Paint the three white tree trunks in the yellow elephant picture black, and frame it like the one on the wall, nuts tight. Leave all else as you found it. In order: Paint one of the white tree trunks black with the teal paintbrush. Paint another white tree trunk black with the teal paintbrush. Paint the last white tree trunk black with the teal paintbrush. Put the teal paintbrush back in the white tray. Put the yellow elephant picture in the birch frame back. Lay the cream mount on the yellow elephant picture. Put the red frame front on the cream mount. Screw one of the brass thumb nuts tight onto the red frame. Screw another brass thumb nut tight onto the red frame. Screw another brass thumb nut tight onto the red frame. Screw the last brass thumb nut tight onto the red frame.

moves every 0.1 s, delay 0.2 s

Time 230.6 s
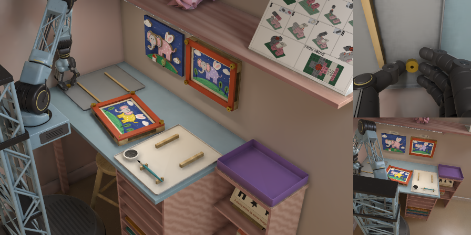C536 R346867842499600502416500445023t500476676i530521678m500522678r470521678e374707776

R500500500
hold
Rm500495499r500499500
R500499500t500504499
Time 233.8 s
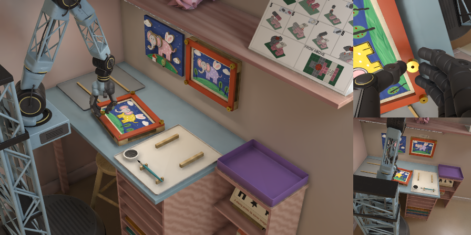C536 R414849746491599494402490480021t500478675i530519678m500522678r470517677e395677707

R531500454502505496500
R530500454502505496500
R530500454502505496500
R528500457501505496500
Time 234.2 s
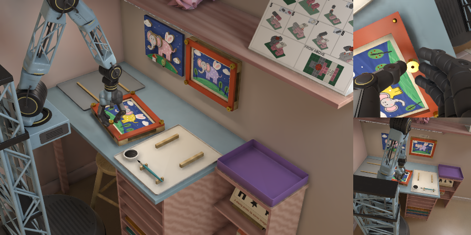C536 R427849727495600498401495488021t500478675i530519678m500522678r470517677e395676696

R517500473500503497500
R506500491
hold
hold
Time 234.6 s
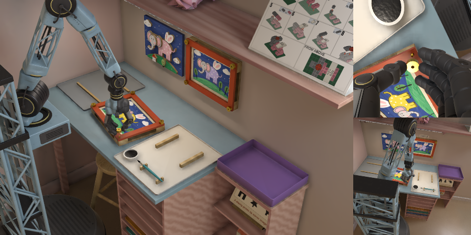C536 R437849713499600500400499493021t500478675i530519678m500522678r470517677e396676686

R500503499500500499500
R500507497
R500509496
R500509496
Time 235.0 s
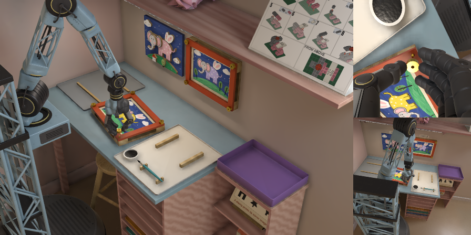C536 R437850713500600500400500493021t500478675i530519678m500522678r470517677e396676687

R500507498
R500505499
R500505500e504502506
R500505500
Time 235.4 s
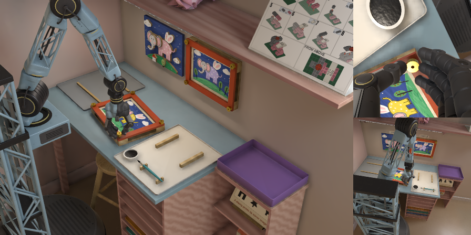C536 R437854711500600500400500493021t500478675i530519678m500522678r470517677e400677687

R500505501
R500504500
Ri500499500
R500501500m500493498
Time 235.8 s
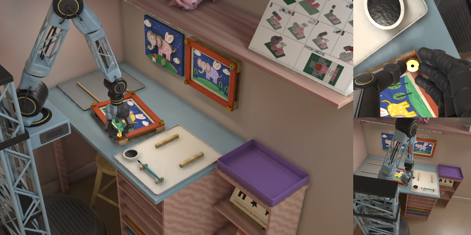C536 R437856711500600500400500493020t500478675i530519678m500522678r470517677e402679689

hold
hold
R499501499500508500500t500504499r500499500
R499502499500518500500t500505499m500492498
R499502499500533500500i500499500
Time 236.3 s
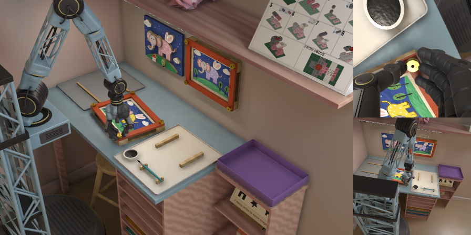C536 R437856711500600500400500495020t500479675i530518677m500522678r470517677e403679690

R499502499500547501500
R499502500500553501500
R499502500500554500500
R499502500500555500500
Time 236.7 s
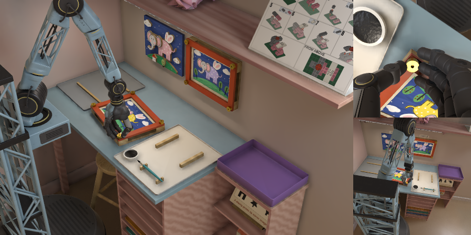C536 R437856711500600500412500547020t500478675i530517677m500522678r470516677e402679694

R499502500500555500500
R499502500500555501500e498501522
R499501501500554501500
R499502501500554500500
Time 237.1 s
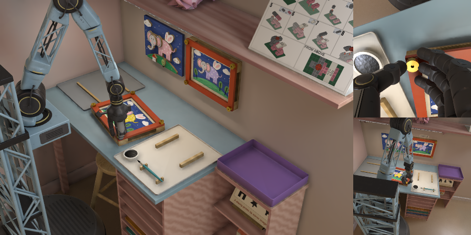C536 R437856711501600500474500596020t500478676i530517677m500522678r470516677e400678701

R500502501500555500500
R500502501500555500500
R500502501500554500500
R500502501500554500500
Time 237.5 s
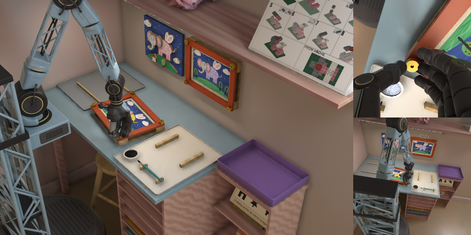C536 R437856711500600500552500586020t500478676i530517677m500521678r470516677e398679709

R500502501500554500500
R500502501500555500500e496505524
R501501501500555500500
R501501501500554500500
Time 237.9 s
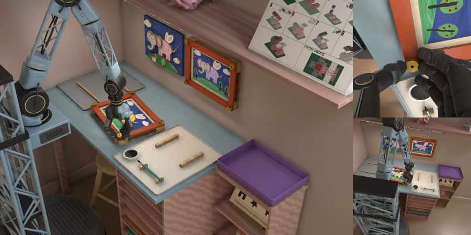C536 R437856710500600499598500522020t500478676i530517677m500521678r470516677e396680717

R501502501500554499500
R501502501500554499500
R501501501500553500500e496509528
R501501500500552500500
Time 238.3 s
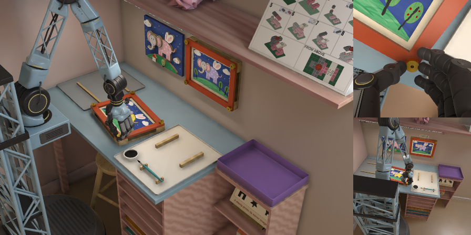C536 R437857710500600500583500445020t500478676i530517677m500521678r470516677e394682727

R501502500499551500500
R501502500499551500500
R501502500499550500500
R501501500499549499500e494514529
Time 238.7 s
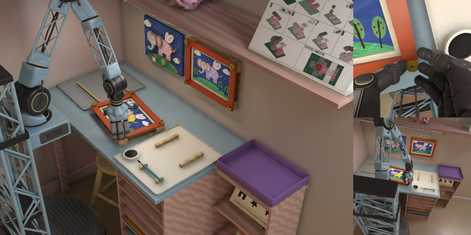C536 R437857710499600500521500402020t500478676i530517677m500521678r470516677e391685738

R501501500500548499500
R501502500500547500500
R501502499500547500500e496517528
R500501499499546500500
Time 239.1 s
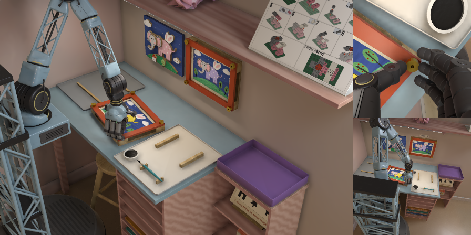C536 R437857711500600500451500413020t500478676i530517677m500522678r470516677e388690749

R500501499499545500500
R500502499500545500500
R500502499500536500500
R500501499500518500500
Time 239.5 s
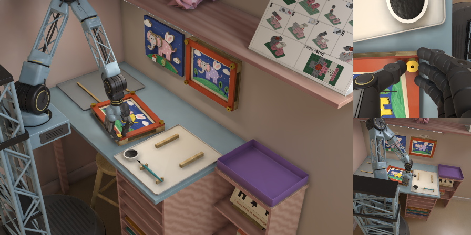C536 R437857711500600499407499463020t500478676i530517677m500522678r470516677e386696760

hold
Rt500505499
hold
R500498499t500502499m500497499e497501503
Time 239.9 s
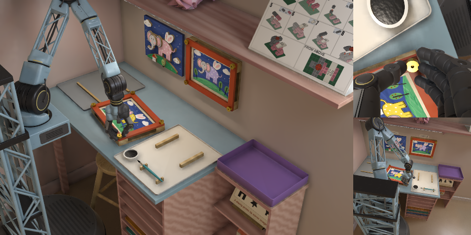C536 R437857710500600500401500486020t500478676i530517677m500522678r470516677e385699764

R500491499500498500500t500500499m500499500e491497501
R499489500500487500500t500499500i500501500m500501500r500501500e491490493
R499493500500470500500i500502500r500502500e497484482
R500498500500458501500t500495501i500507501m500505500r500507501
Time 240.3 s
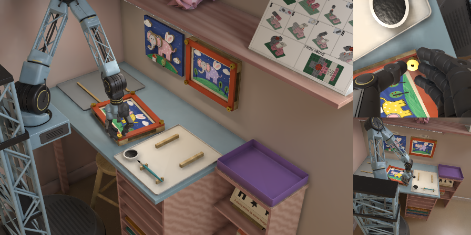C536 R437854710500600500402500483019t500479675i530517677m500521678r470516677e383699764

R501500500500454501500t500492501i500510501m500507500r500510501
R500500500500453500500t500493500m500505499
R500500500500453499500t500495500i500505500r500506501
R500499500500452500500m500501500r500503500
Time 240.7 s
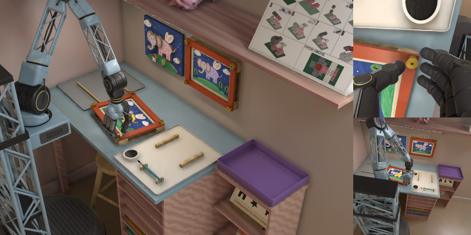C536 R437853710499600500430499429030t500473676i530525678m500527679r470524678e384692755

R500499500500451500500
R500500500500450500500
R500500499500449500500
R500500500500449500500e506491476
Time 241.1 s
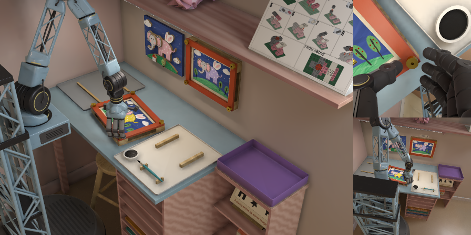C536 R437853711500600499496499400035t500470676i530528678m500528678r470528678e386685742

R500500500500449500500
R500500500500448500500
R500500500500447501500
R500499500500446501500
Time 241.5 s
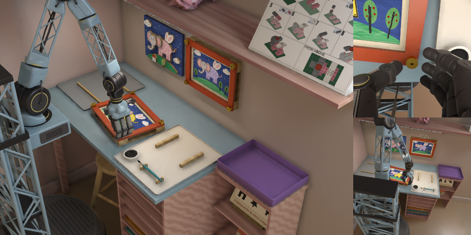C536 R437853711500600499567499426035t500470676i530528678m500528678r470528678e389681731

R500500500501447500500
R500500500501447500500
R500500500500447500500
R500499501500447500500
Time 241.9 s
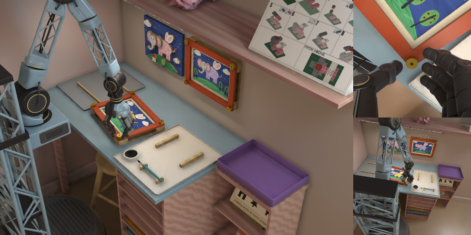C536 R437853711500600500600500497035t500470676i530528678m500528678r470528678e391678720

R500500500500447500500e503498483
R500500499500447501500
R500500500500447501500
R500499500500446500500
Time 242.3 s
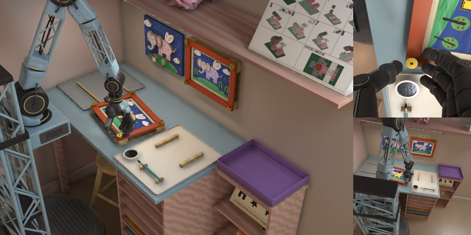C536 R437853711500600500571500570035t500470676i530528678m500528678r470528678e393677712

R500500500501446500500
R500500500500447500500
R500500499500447500500
R499500500500447500500
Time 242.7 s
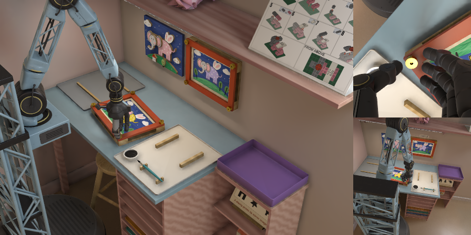C536 R437853711500600500498500600035t500470676i530528678m500528678r470528678e395676704

R500500500500447500500
R500500500500447500500e504501485
R500500500500447500500
R500500500500447500500
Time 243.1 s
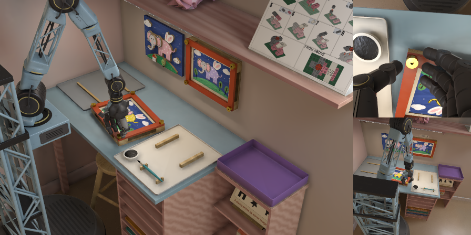C536 R437853711500600500426501568035t500470676i530528678m500528678r470528678e397676697

R500504500500455501500
R500511500501469501500
R500513500501483500500
hold
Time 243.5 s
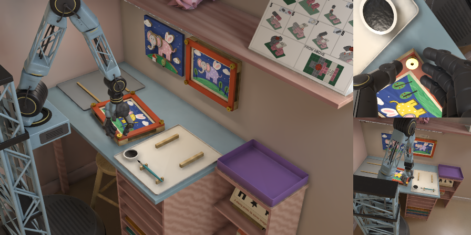C536 R437854711500600500400500503035t500470676i530528678m500528678r470528678e400677691

hold
hold
hold
Rt500504500i500496500m500496500r500497500
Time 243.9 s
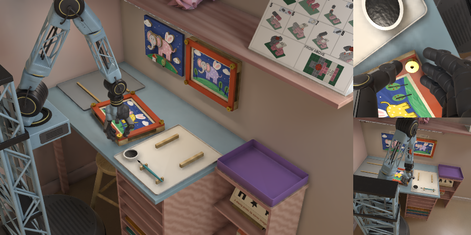C536 R437857711500600500400500493035t500470676i530528678m500528678r470528678e404679690

Rt500506500i500495500m500495500r500495500
Ri500495500m500495500
Rt500505500i500495500m500495500r500495500
Rt500505500i500495500m500495500r500495500
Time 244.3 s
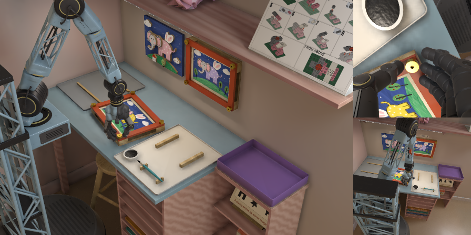C536 R437857711500600500400500493028t500474676i530524678m500525678r470525678e404679690

Rt500501500i500499500m500499500r500501500
Rt500503498i500500499m500498499r500500499
Rt500506497i500499499m500497498r500499499
Rt500508497i500498499m500496498
Rt500507498r500498500
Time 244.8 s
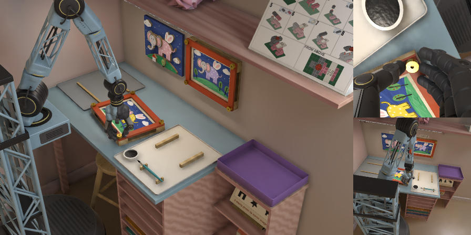C536 R437857711500600500400500494022t500477676i530520677m500522678r470521677e404679690

R499500500i500498500m500495499r500498500
hold
R499500500500504500500
R499500500500508500500t500507498i500499500r500499500
R499500500500520500500m500494499
R499500500500538500500e496499517
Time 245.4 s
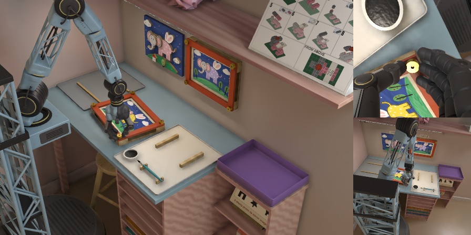C536 R437857711500600500400500496021t500478675i530518677m500522678r470519677e404679690

R499500500500551500500
R499500500499555500500
R499500500500555501500m500495498
R500500501500555500500
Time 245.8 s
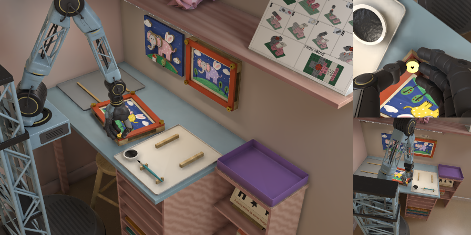C536 R437857711500600501410500544021t500478676i530517677m500522678r470518677e402679695

R500500500500555500500
R500500501500554500500i500499500m500494499r500499500
R500500501500554500500
R500500501500555500500e494501523
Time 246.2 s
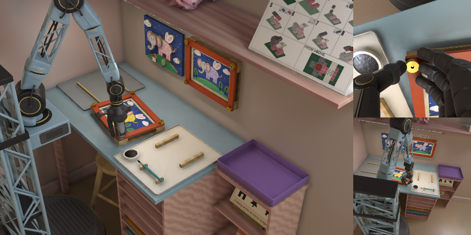C536 R437857711500600500471500596021t500478676i530517677m500522678r470518677e400679703

R500500501500555500500m500494498
R500500501500555500500
R501500501500555500500
R501500501500554500500
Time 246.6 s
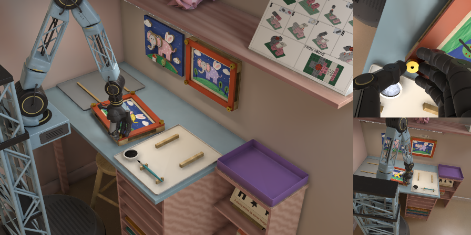C536 R437857711500600500549500587021t500478676i530516677m500522679r470518677e398679711

R501500501500554500500
R501500500500555500500
R501500500500555500500e494506527
R501500500500555500500
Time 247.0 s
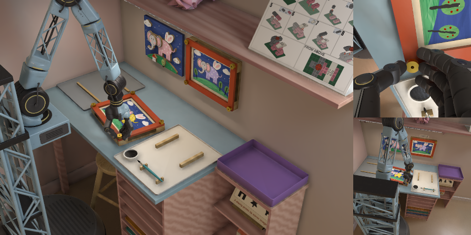C536 R437857711500600500597500524021t500478676i530516677m500522678r470518677e396680719

R501500500499554500500
R501500500499552500500
R501500500500551500500
R501500499500550500500m500493498
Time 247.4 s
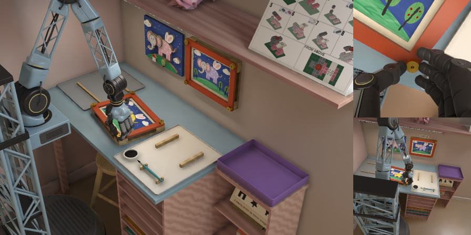C536 R437857710500600500584500445021t500478676i530516677m500522678r470518677e393683730

R500500499500549500500
R500500500499549500500t500508498e494511529
R500500499499549500500
R500500499500548500500e494514529
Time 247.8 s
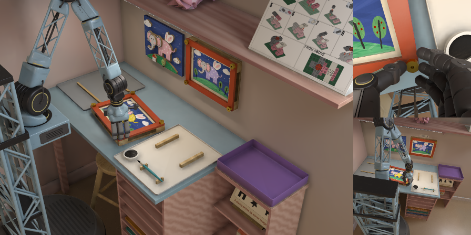C536 R437857711499600500523500403021t500478676i530516677m500522678r470518677e391686740

R500500499500548500500t500507498
R500500499499547500500m500494498
R499500499499545500500t500506498
R499500499500545500500i500501500r500501500
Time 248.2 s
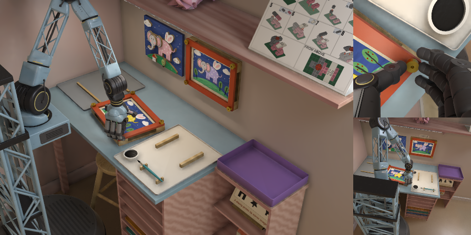C536 R437857710499600500452500412021t500478676i530516677m500522678r470518677e388692753

R499500499500545500500t500505498e496516524
R499500500500543500500
R499500500500528500500
Rt500506498i500499500
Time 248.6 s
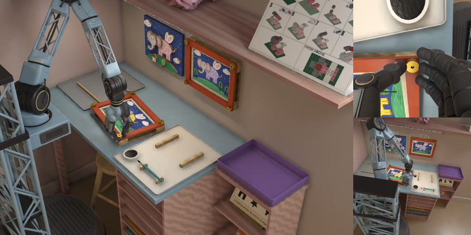C536 R437857710500600500407500462021t500478676i530517677m500522679r470518677e386698763

Rt500507498r500499500
Rm500493498
Rt500506498m500495498
R499493500t500502499m500498499
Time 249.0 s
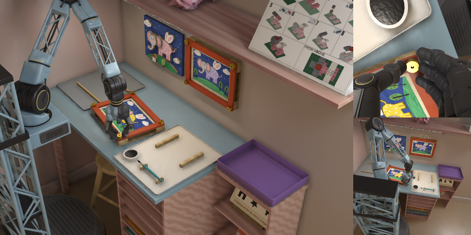C536 R437857710500600500401500486021t500478676i530516677m500522678r470518677e385701766

R499487500500496500500t500499500i500501500m500501500r500501500
R500488500500481500500r500502500
R500496500500465500500t500496500i500506500m500504500r500505500
R501500499500456500500t500493500i500509501m500506500r500508501
